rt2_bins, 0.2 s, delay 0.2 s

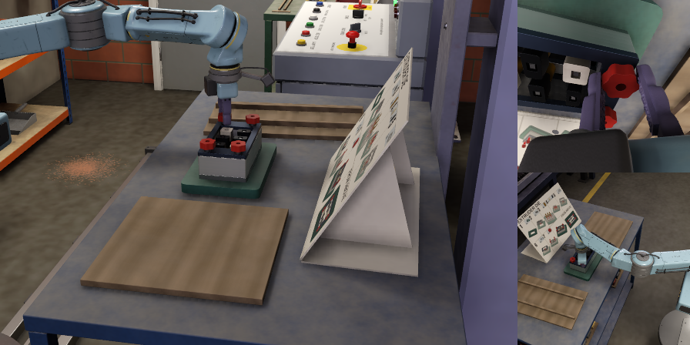R 716 181 96, 1 1 -100, -44 90 1, 29. Base. Camera 1025 -1158 615, -16 89 -43, 98 18 0

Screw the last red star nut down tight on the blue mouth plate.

0 124 128 128 128 128 52 255 128 128 128
